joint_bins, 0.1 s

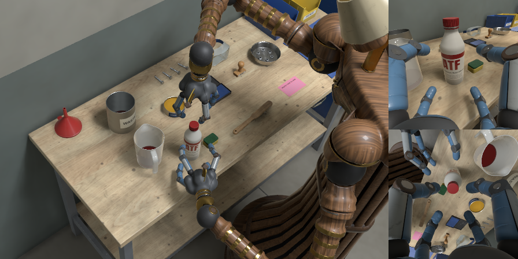R joints 37 99 -80 119 103 -94 145, 547 -69 288, 0 0 -100, 48 -88 0, 80, tips 0 -50 179, 50 0 179, 0 50 179, -49 0 179. L joints 90 39 -112 121 -76 47 -114, 527 16 105, 20 -97 -14, -71 -24 66, 129, tips 0 75 179, 75 0 179, 0 -74 179, -74 0 179. Torso joints 378. Camera 582 1082 1624, -2 -62 -78, -100 -6 7

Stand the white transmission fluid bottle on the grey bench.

128 128 128 128 128 128 128 104 128 128 128 128 128 128 128 128 128 128 128 128 128 128 128 128 128 128 128 170 128 128 128 128 128 128 128 128 128 128 128 128 128
